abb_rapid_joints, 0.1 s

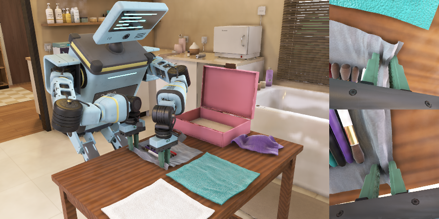R joints 110 29 -99 129 -109 86 -75, 341 -86 733, 0 0 -100, -6 -100 0, 17. L joints 120 -11 -108 55 98 -74 62, 549 -95 733, -1 0 -100, -5 -100 0, 17. Torso joints 314. Base. Camera 1265 -784 1287, -68 66 -31, 70 71 -3
T_ROB_R: MoveAbsJ [110.4,29.4,-99.3,129.5,-108.6,85.6,-75.0], vmax, fine, tool0;
T_ROB_R: g_MoveTo 17.1;
T_ROB_L: MoveAbsJ [120.3,-10.9,-108.3,54.9,98.5,-74.1,62.0], vmax, fine, tool0;
T_ROB_L: g_MoveTo 17.1;
Set_torso [314.3];
Set_base [0.0,0.0,0.0];

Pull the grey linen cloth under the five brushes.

T_ROB_R: MoveAbsJ [110.0,27.9,-99.2,128.1,-108.3,85.4,-75.0], vmax, fine, tool0;
T_ROB_R: g_MoveTo 8.2;
T_ROB_L: MoveAbsJ [120.1,-9.3,-108.5,56.8,98.0,-73.6,62.3], vmax, fine, tool0;
T_ROB_L: g_MoveTo 8.0;
Set_base [0.1,0.0,0.0];
